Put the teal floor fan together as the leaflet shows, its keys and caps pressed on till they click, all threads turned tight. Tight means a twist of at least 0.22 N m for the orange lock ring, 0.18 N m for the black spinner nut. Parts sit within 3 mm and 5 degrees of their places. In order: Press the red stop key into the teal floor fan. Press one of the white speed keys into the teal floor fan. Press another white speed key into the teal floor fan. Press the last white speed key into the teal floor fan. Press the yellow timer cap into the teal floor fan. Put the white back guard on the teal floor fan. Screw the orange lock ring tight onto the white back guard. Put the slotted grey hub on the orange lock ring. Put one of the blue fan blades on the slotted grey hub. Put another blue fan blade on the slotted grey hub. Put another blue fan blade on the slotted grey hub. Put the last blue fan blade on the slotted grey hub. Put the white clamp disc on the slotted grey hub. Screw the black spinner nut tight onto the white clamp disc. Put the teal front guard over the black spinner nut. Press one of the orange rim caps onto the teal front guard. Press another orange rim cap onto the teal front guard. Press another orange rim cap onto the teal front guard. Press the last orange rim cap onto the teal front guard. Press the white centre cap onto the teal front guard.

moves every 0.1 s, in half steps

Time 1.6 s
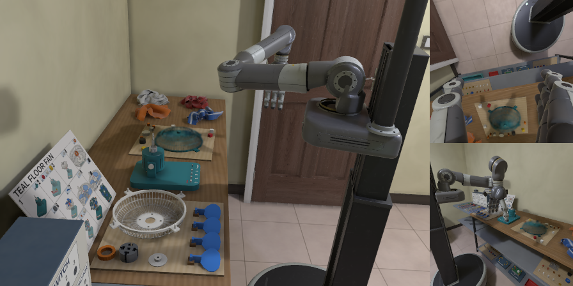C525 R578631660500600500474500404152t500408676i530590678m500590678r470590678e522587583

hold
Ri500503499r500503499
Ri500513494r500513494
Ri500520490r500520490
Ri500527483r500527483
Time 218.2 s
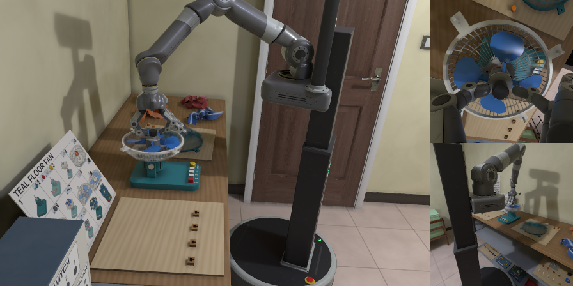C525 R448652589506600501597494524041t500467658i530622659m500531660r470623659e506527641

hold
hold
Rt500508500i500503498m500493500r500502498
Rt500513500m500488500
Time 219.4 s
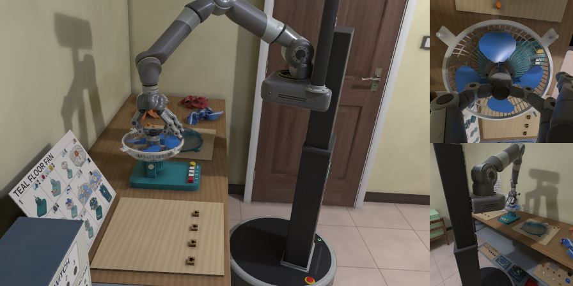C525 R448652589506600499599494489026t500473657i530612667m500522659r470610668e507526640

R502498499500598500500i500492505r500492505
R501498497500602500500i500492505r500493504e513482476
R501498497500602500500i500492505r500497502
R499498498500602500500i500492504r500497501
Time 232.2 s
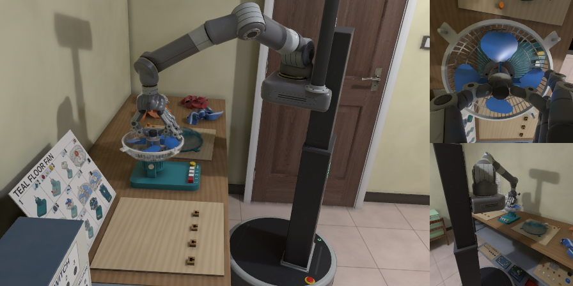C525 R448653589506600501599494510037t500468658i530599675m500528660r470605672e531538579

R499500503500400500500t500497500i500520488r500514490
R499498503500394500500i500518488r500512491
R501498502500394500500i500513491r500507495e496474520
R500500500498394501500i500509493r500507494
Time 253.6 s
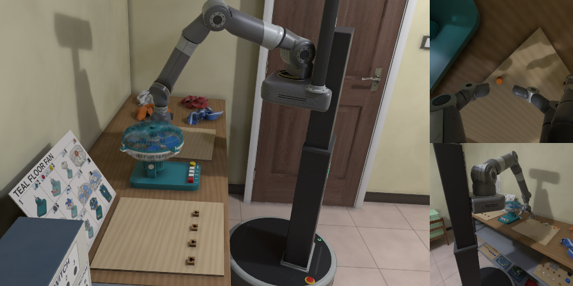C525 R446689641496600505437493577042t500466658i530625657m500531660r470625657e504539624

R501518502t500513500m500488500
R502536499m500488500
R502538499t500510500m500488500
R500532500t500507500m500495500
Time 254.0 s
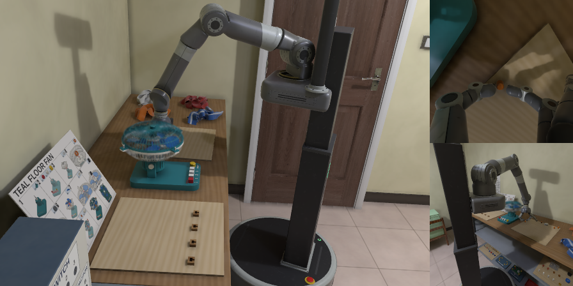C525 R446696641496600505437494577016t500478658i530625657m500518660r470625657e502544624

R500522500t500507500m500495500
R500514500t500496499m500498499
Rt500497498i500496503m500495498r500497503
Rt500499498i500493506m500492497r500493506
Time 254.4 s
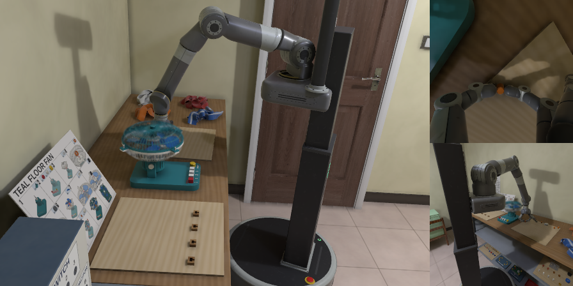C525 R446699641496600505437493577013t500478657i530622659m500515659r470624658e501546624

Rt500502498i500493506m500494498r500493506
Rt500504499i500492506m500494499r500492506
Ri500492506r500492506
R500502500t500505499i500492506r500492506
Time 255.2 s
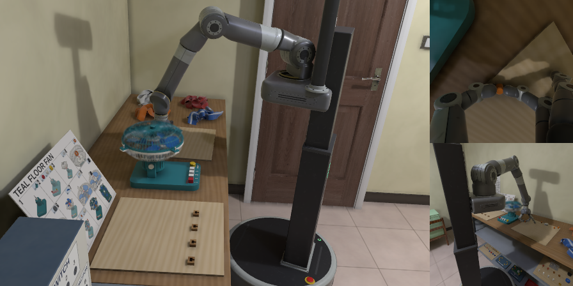C525 R446699641495600505437493577011t500479657i530605672m500513659r470605671e501546624

R500500500
R502490499r500493503
R502474499m500493497r500493503
R500448500
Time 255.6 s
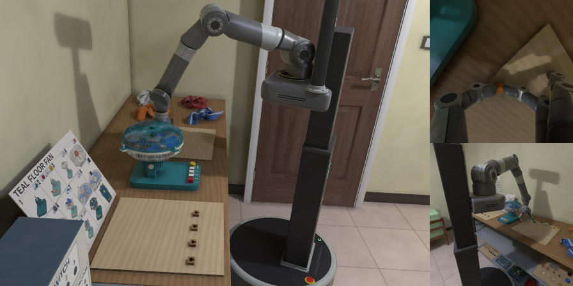C525 R446694641495600505437493577011t500479658i530599675m500513660r470597675e502544624

R501426502
R501400502500498500500
R500382500
R500374500499498498500
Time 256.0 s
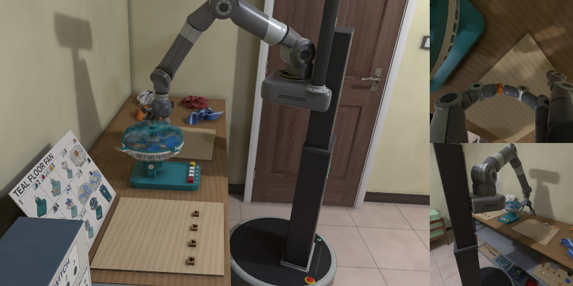C525 R446671641494600505436493576011t500479658i530599675m500513660r470596675e509527623

R500372500501496497500
R496372495501496497500
R494378483501496497500
R485394454501496497500
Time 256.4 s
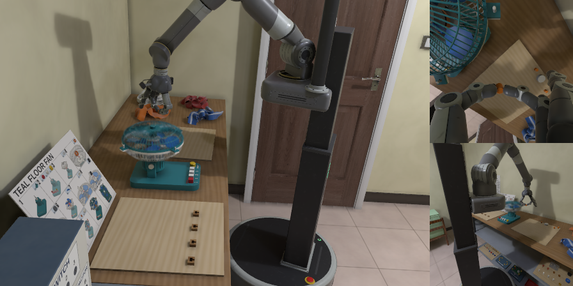C525 R446644638495600505433493574011t500479658i530599675m500513660r470596675e521511623

R473416424501496497500
R466448399502496499500
R463478383500496500500
R462496376499496498500
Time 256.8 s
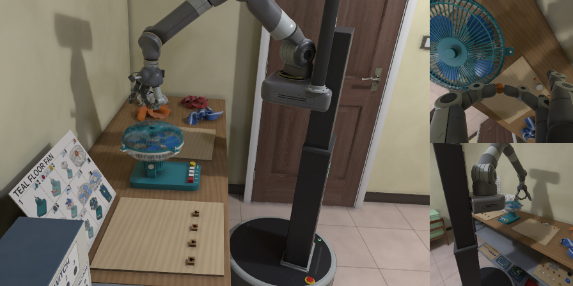C525 R438634615495600505431493572011t500479658i530599675m500513660r470596676e525510614

R460500377500496500500
R461502379500496500500e487552444
R463504378
R464514380498496501500
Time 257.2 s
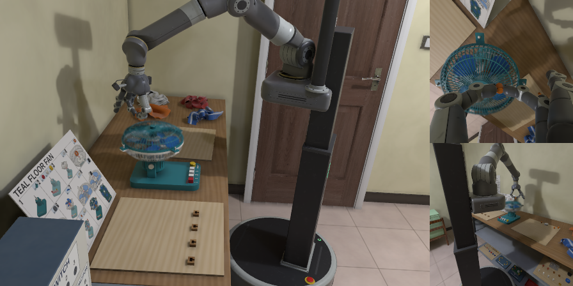C525 R430635588496600505430493571011t500479658i530599675m500513660r470596676e521522602

R464526386499496503500
R470536404499496503500
R477540422
R483536449498498501500
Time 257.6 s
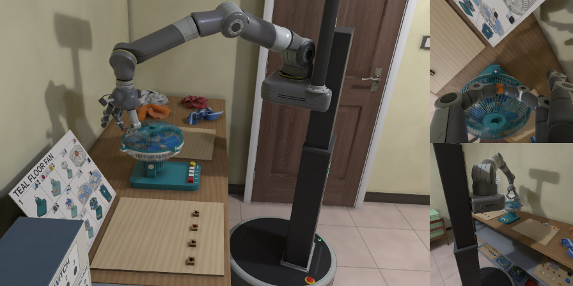C525 R424643568495600505428493569011t500479658i530599675m500513660r470596676e516540595

R487526468
R493514486t500503499i500499500m500492496r500499501
hold
R499498503
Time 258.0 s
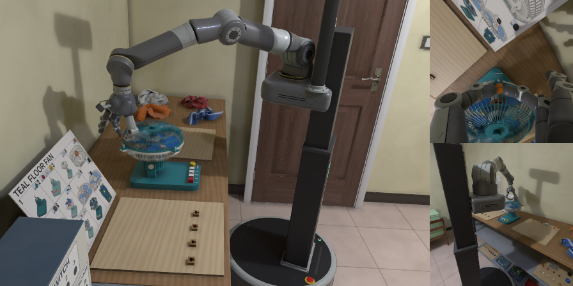C525 R423645565495600505428493569011t500479658i530598675m500513660r470595676e514546594

Ri500497501
hold
hold
R500508500504500503500
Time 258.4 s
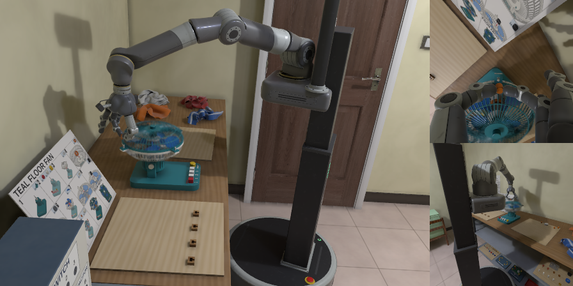C525 R422645565495600505428493569011t500479658i530595676m500513660r470595676e514545594

R503516501506500504500
R502520499505500502500
R502520499504500503500
R501520502503500501500
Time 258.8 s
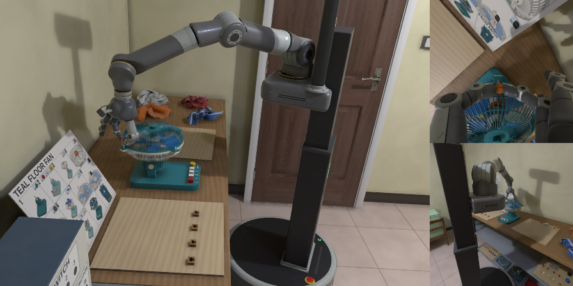C525 R423650565493599508428489568011t500479658i530595676m500513660r470595676e515548592

R501518502
R500514500
R500510500
R502508499
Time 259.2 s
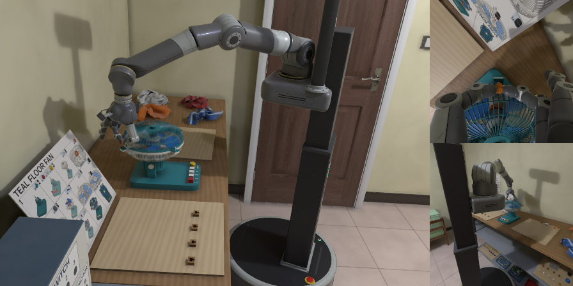C525 R423652565493599509428489568011t500479658i530595676m500513660r470595676e515550591

R500510500
R500506500
hold
hold
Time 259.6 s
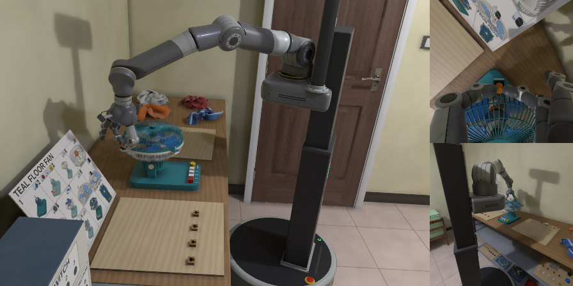C525 R423654565493599509428489568011t500479658i530595676m500513660r470595676e514551591

hold
R500504500t500504498m500491494r500501499
R500508500t500507497m500488492
R501510502m500487492
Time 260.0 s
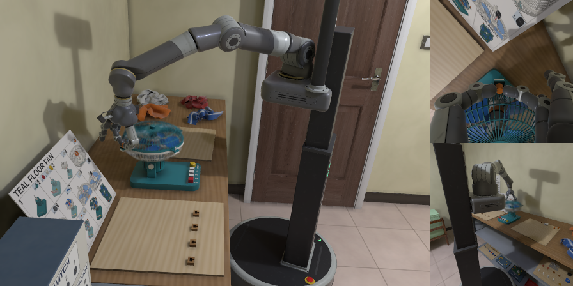C525 R423655565493599509428489568010t500479658i530595676m500512659r470595676e514551591

R501510502t500509496m500486492
R501512502t500510496m500484492r500499500
R499512503m500484491
R499514503t500510496m500483491r500499501
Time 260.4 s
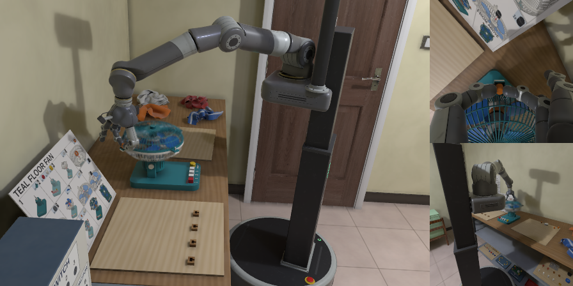C525 R423655565493599508428489568010t500480657i530595676m500512658r470594676e514552591

hold
R501512502
Ri500499500
hold
R499512503
hold
Rt500507497m500486493
Rt500503499m500495498
R501508502t500499500m500500501
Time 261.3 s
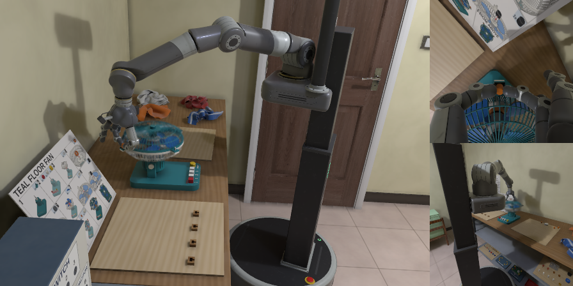C525 R423656565493599508428489568010t500479657i530594676m500513658r470594677e514552591

R501492502t500498500m500502500
R500472504t500496500m500502500
R498446519500494500500t500496501m500503500
R499428540500488500500t500488502i500514493m500514501r500515492
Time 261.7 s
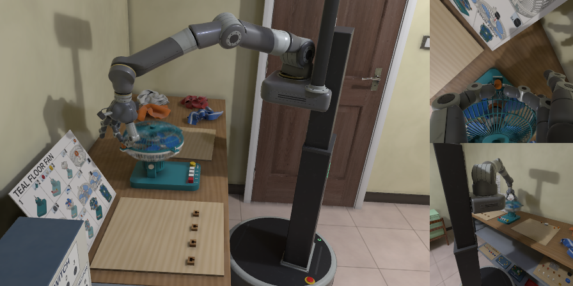C525 R422650566493599508426489567016t500476657i530594676m500515659r470594677e515547592

R497430570500480500500t500490501i500520489m500516501r500520489
R496442595500474500500r500523485
R495460611499472498500i500515490r500515489
R495476617499470498500i500512491r500510492
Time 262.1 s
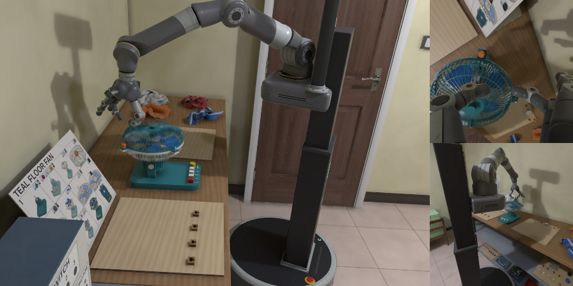C525 R422637586491599506415489552040t500467658i530615665m500530660r470618662e517530602

R494488620499470498500i500509493r500506495
R494494620499472498500i500505496r500504497
R494500620499472498500
R495506622501470497500e488486563
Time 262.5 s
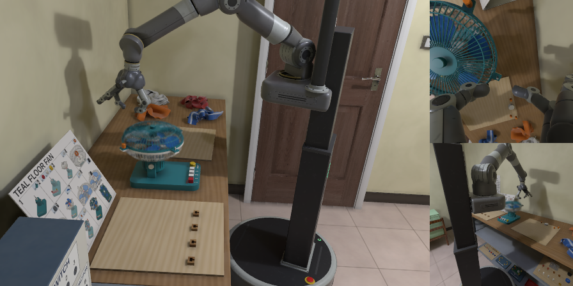C525 R420635612491599503405490531042t500466658i530624658m500531660r470625657e514521618

R495520617501470497500
R494536611499470498500i500501499
R496554605499470498500
R496568599500470500500
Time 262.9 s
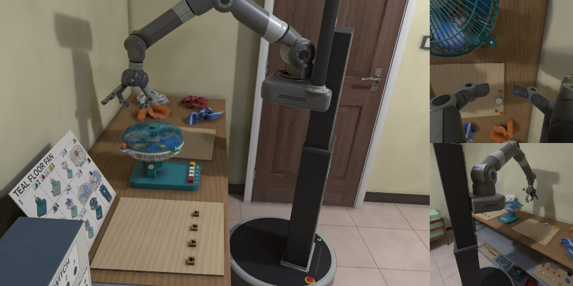C525 R419643637492600501401492507042t500466658i530623658m500531660r470625657e510523632

R495580588500470500500i500502498
R495586580500470500500
R496590577500472500500
R496590577498472501500
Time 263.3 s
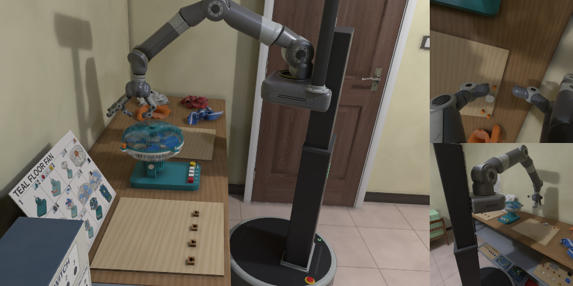C525 R418662656493600499402493484042t500466658i530623659m500531660r470625657e502535646

R497590579498472501500
R497590579500472500500
R496578566500476500500
R497564554501480502500
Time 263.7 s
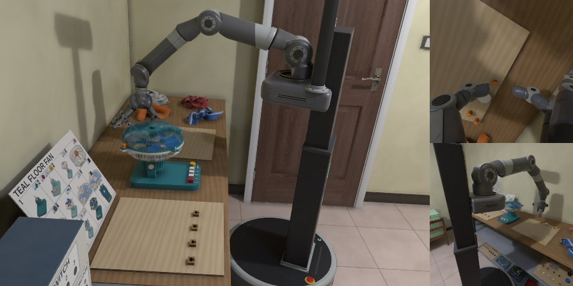C525 R417681672494600497407494463042t500466658i530623659m500531660r470625657e498552660

R499546540501486502500
R499532527501490502500
R498516514
hold
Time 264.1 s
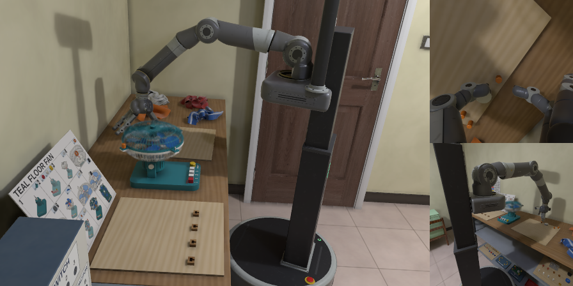C525 R417689679494600497411493456042t500466658i530623659m500531660r470625657e497559665

hold
R502500499500500500500
hold
R500502500t500505500i500502498m500496500
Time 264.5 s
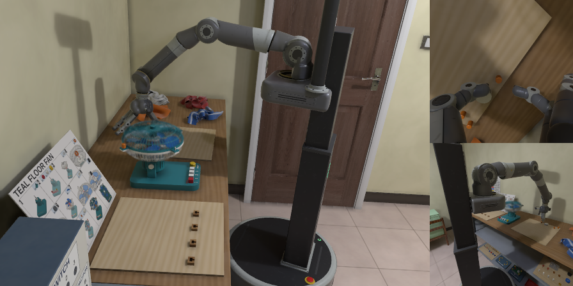C525 R417689679494600497411493456042t500466658i530623659m500531660r470625657e498559665

R502518499t500513500m500488500
R505536497
R505540497t500510500m500488500
R500530500t500507500m500495500
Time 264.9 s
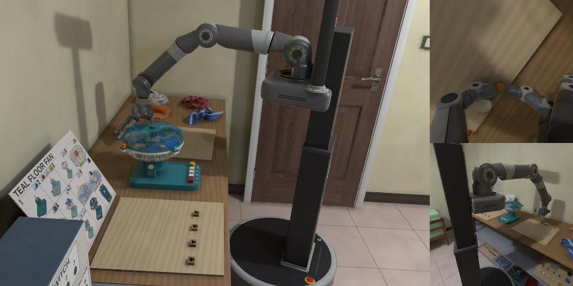C525 R418696679494600497411493456016t500478658i530622659m500518660r470625657e497564665

R500522500t500507500m500495500
R500514500t500496499m500499500
R500508500t500497498i500501499m500495498r500498501
Rt500499498i500497503m500493497r500494505
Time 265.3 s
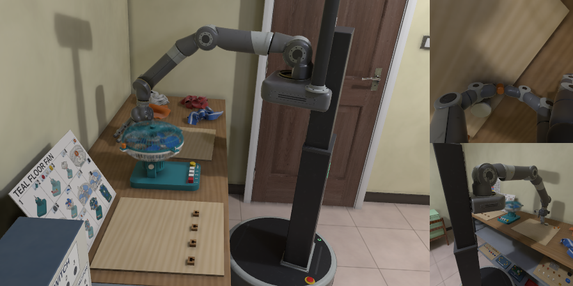C525 R418699679494600497411493456013t500478657i530621660m500515659r470623659e497567665

Ri500493506m500493497r500493506
Rt500504498i500491507m500494498r500492506
Rt500504499i500491506r500492506
Ri500493505r500492506
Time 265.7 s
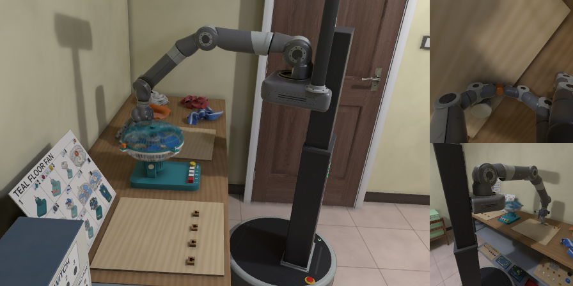C525 R418699679494600497411493456011t500479657i530611668m500513659r470613666e497567665

Rt500505499i500494504m500494498r500492505
Ri500493505r500492505
Ri500495503r500492505
Ri500498501r500492504
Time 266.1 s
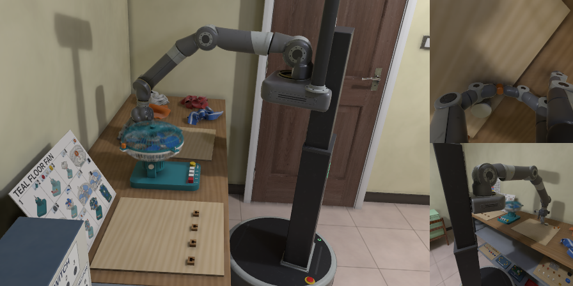C525 R418699679494600497411493456011t500479657i530604673m500513659r470604672e497567665

R500498500i500502498m500493497
R500488500
R500472500500498500500r500495502
R505448496500494500500
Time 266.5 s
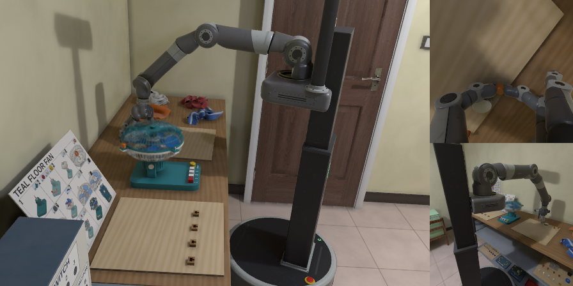C525 R418695679494600497411493454011t500479658i530601674m500513660r470597675e497564665

R510428489500488500500
R521408475500472500500
R534394460499454498500
R540390453499446498500
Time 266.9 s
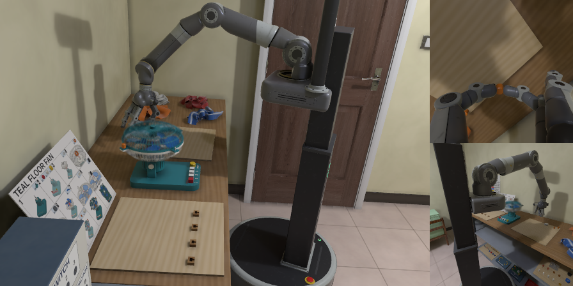C525 R422677673494600496423492437011t500479658i530601674m500513660r470595676e501544665

R542392449499444498500e539398488
R543394447499442498500
R544394444501440497500
R548400442501438497500
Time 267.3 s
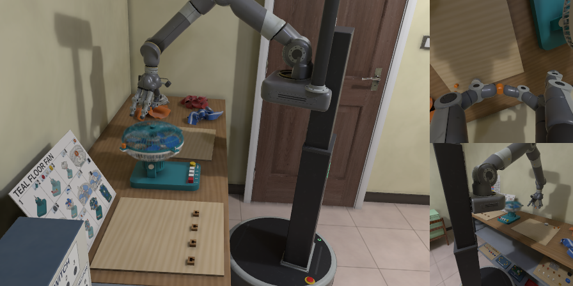C525 R433650660496600494463493407011t500479658i530601674m500513660r470595676e511521663

R554408435498436496500
R562426425498436496500
R570446414501436497500
R575470405501436497500
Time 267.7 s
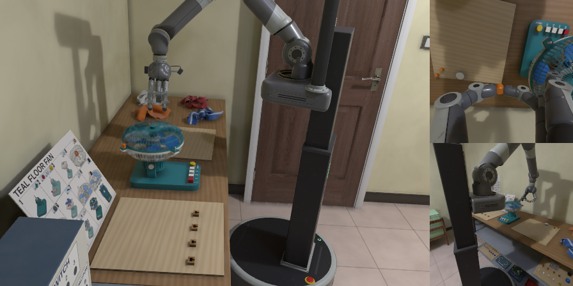C525 R448635642500600493512493401011t500479658i530601674m500513660r470595676e523506660

R578490402499438498500
R579512404499438498500
R574526408499440498500
R565536421499446498500
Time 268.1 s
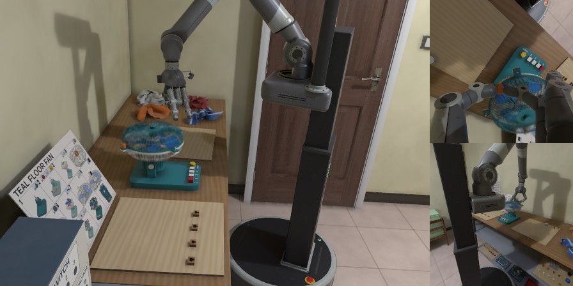C525 R465639622503600494555493417011t500479658i530601674m500513660r470595676e528501654

R552538436499456498500
R537534456499468498500
R522526472500478500500
R511512486
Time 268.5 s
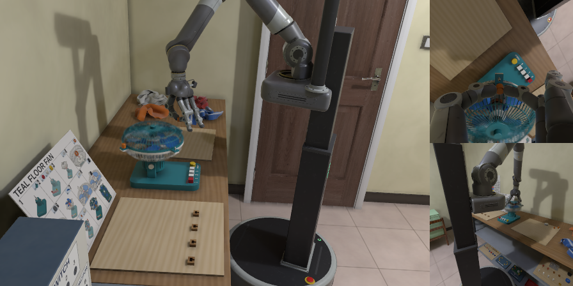C525 R472646613505600495573493432011t500479658i530601674m500513660r470595676e525503651

R503502496
hold
hold
R499518503498500501500
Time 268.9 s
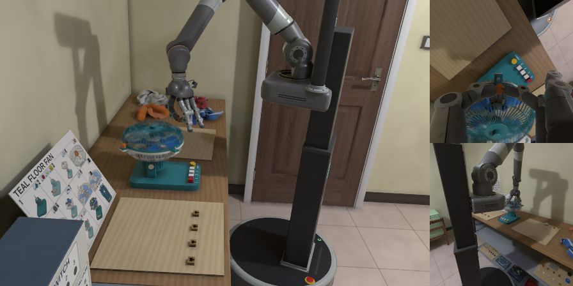C525 R472646613505600495572493431011t500479658i530601674m500513660r470595676e525503651

R499532503
R500530504498500501500
R499520503
R503516501
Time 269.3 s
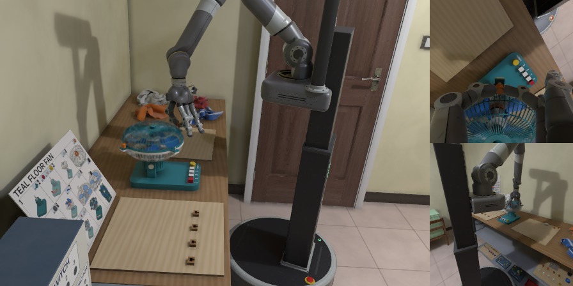C525 R472652613504600494573493432011t500479658i530601674m500513660r470595676e522506651

R500512500
R500508500
R500506500
R500504500
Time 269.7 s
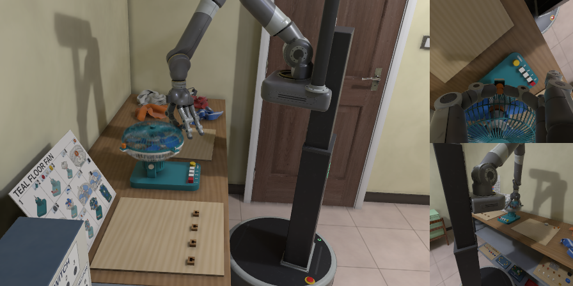C525 R472654613504600494573493432011t500479658i530601674m500513660r470595676e520507651

hold
hold
hold
R500504500t500507497i500508495m500489495r500502499
R500508500t500509495m500485492
